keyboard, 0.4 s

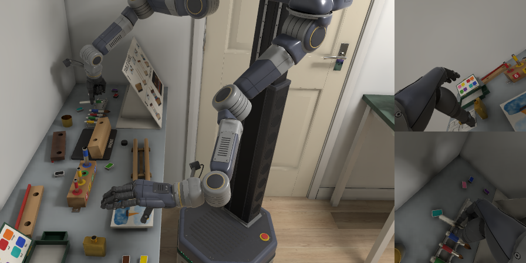R -418 732 1331, -3 96 -28, -10 28 96, 1, tips 15 35 124, 16 58 125, 7 44 65, -10 41 58, -22 41 53. L -137 637 606, -65 76 -4, 76 65 4, 96, tips 15 12 123, 21 -106 124, 4 -106 125, -13 -107 122, -28 -104 102. Base. Camera 788, 4 54 84, 100 -7 0

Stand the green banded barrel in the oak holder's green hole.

R> a26 r54 s56 i6 q20 x1 middle 0 1 -3 ring -1 1 -2 little 0 1 -2
